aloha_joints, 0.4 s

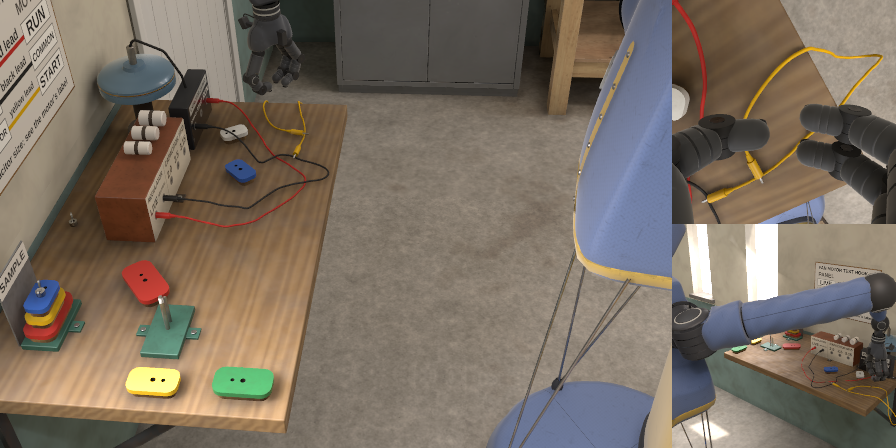R joints 109 40 -125 86 -68 16 -109, 860 -370 74, -1 0 -100, -45 -90 0, 21, tips 0 -22 158, 15 21 160, -15 21 160. Torso joints 627. Base. Camera 232 1197 1057, 23 -73 -64, -96 -27 -4
[1.896, 0.697, -2.181, 1.505, -1.193, 0.273, -1.896, 0.14, 0.000, -0.022, 0.158, 0.015, 0.021, 0.160, -0.015, 0.021, 0.160, 0.627, 0.000, 0.000, 0.000]

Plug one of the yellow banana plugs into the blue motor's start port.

[1.945, 0.687, -2.202, 1.684, -1.162, 0.246, -2.121, 0.14, 0.000, -0.023, 0.158, 0.015, 0.021, 0.160, -0.015, 0.021, 0.160, 0.627, 0.000, 0.000, 0.000]
